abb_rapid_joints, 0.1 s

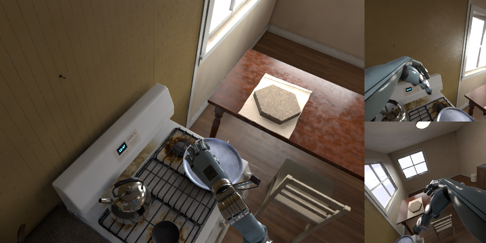R joints 115 63 -42 99 75 -91 113, 483 -48 786, 31 77 -55, 92 -38 -1, 108, tips 16 23 126, 25 155 127, 7 155 127, -11 156 122, -28 156 103. L joints 70 -7 40 135 -56 -95 12, 457 394 545, 66 2 -75, -24 -94 -23, 31, tips 16 -65 127, 25 -111 127, 6 -113 127, -11 -115 122, -27 -118 106. Torso joints 588. Camera -59 264 1351, 56 28 -78, 53 -85 8
T_ROB_R: MoveAbsJ [114.8,63.0,-42.1,98.8,75.5,-91.0,113.4], vmax, fine, tool0;
T_ROB_R: g_MoveTo 108.0;
T_ROB_R: Set_thumb [16.1,22.8,126.3];
T_ROB_R: Set_index [24.9,155.3,127.3];
T_ROB_R: Set_middle [6.5,155.1,127.3];
T_ROB_R: Set_ring [-11.4,155.8,122.5];
T_ROB_R: Set_little [-28.0,155.9,103.0];
T_ROB_L: MoveAbsJ [69.8,-6.9,39.7,134.7,-56.0,-94.8,12.0], vmax, fine, tool0;
T_ROB_L: g_MoveTo 31.2;
T_ROB_L: Set_thumb [16.2,-64.6,127.1];
T_ROB_L: Set_index [24.7,-111.3,126.8];
T_ROB_L: Set_middle [6.3,-113.4,126.7];
T_ROB_L: Set_ring [-11.2,-115.3,122.3];
T_ROB_L: Set_little [-27.2,-118.3,106.1];
Set_torso [588.4];

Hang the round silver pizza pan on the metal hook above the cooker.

T_ROB_R: MoveAbsJ [114.7,63.0,-42.1,99.0,75.4,-90.9,113.5], vmax, fine, tool0;
T_ROB_L: MoveAbsJ [55.7,-6.8,28.7,132.0,-53.4,-91.3,22.8], vmax, fine, tool0;
T_ROB_L: g_MoveTo 35.0;
T_ROB_L: Set_thumb [16.2,-63.0,126.3];
T_ROB_L: Set_index [24.7,-114.5,127.4];
T_ROB_L: Set_middle [6.3,-115.2,127.0];
T_ROB_L: Set_ring [-11.2,-115.1,122.3];
T_ROB_L: Set_little [-27.3,-118.1,106.1];
